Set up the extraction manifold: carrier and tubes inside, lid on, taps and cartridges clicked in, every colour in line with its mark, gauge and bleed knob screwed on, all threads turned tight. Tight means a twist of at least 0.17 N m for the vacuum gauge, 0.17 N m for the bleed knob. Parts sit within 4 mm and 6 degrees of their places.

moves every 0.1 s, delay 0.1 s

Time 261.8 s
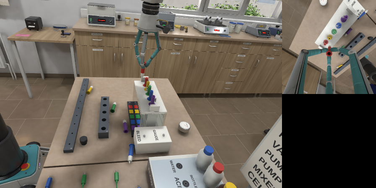C534 R511571409500600507402502478010t500490699i510506699m489507699e450498339

R506503503
R501504500500502499500
hold
R498501501
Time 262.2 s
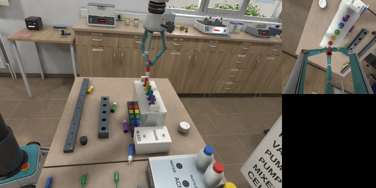C534 R514572410501600508401502485010t500490699i510506699m489507699e450498341

hold
hold
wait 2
R498500501
R498501501
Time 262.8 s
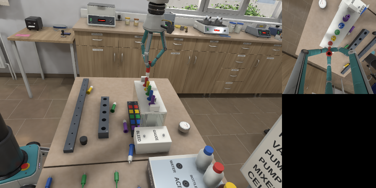C534 R514573410501600507401502485010t500490699i510506699m489507699e450498341

R498503501501500500500
R498505501
R498506501
hold
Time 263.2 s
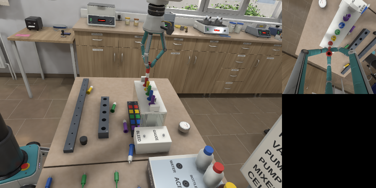C534 R513574410501600508401502485010t500490699i510506699m489507699e450499341

R498503500
R498498500
hold
hold
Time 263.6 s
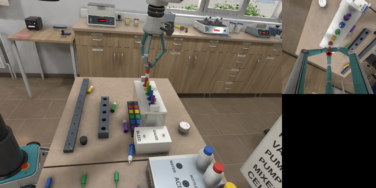C534 R513574410501600508401502485010t500490699i510506699m489507699e449499340

hold
hold
hold
Rt500515495i478489491m521489491
Rt500519492i473486487m527485487
